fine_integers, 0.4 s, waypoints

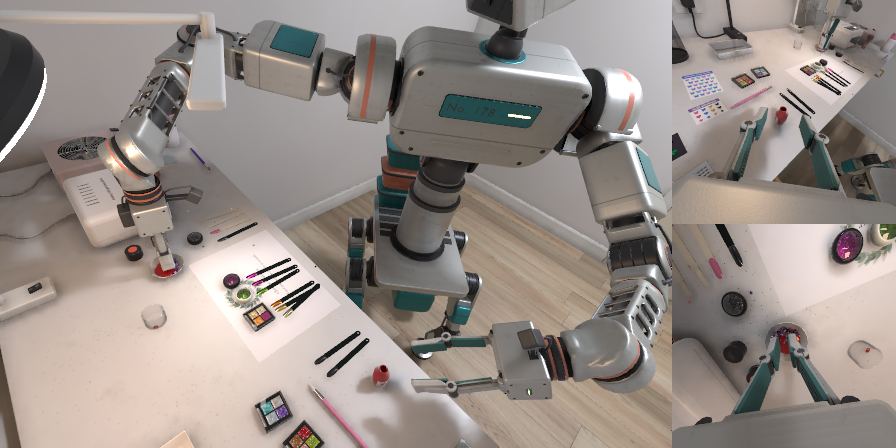R 431 -670 30, 0 0 -100, 82 57 0, 15. L 638 -133 87, -8 -86 -50, -100 9 0, 56. Camera 923 -325 633, -75 3 -66, -7 99 11
43130,-67028,2951,-14557,-27813,18,1498,63770,-13255,8687,15024,-16388,8656,5632

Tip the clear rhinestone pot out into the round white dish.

28130,-67865,5157,-14559,-27812,19,1500,63770,-13252,8685,15027,-16386,8655,5632
